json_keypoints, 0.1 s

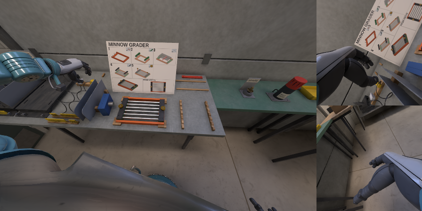R 212 -399 783, 84 22 -49, 0 -91 -42, 96, tips 15 -12 123, 21 106 124, 4 106 125. L 433 514 1040, 32 25 -91, -95 12 -30, 35, tips 15 -22 124, 24 -72 126, 6 -72 125. Base. Head 18 52. Camera 135 24 1369, 58 19 -79, 32 -95 0
{"right": {"points": [110.5, -425.3, 841.1, 212.1, -346.0, 807.0, 211.6, -451.2, 758.1], "thumb": [15.0, -12.0, 123.1], "index": [21.2, 105.6, 124.3], "middle": [4.0, 106.3, 125.3]}, "left": {"points": [394.8, 484.2, 1149.3, 407.3, 517.6, 1031.5, 459.2, 510.8, 1047.8], "thumb": [15.4, -22.2, 124.1], "index": [23.6, -71.9, 125.6], "middle": [6.5, -72.3, 125.1]}, "base": [0.0, 0.0, 0.000], "head": [0.323, 0.909]}

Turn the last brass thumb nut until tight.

{"right": {"points": [110.6, -425.3, 841.1, 212.2, -346.0, 807.0, 211.7, -451.2, 758.1]}, "left": {"points": [395.1, 501.0, 1159.9, 409.5, 534.6, 1042.3, 461.2, 533.9, 1061.4], "thumb": [15.2, -22.2, 124.0], "index": [23.7, -71.8, 125.7], "middle": [6.1, -72.9, 125.6]}, "head": [0.321, 0.909]}
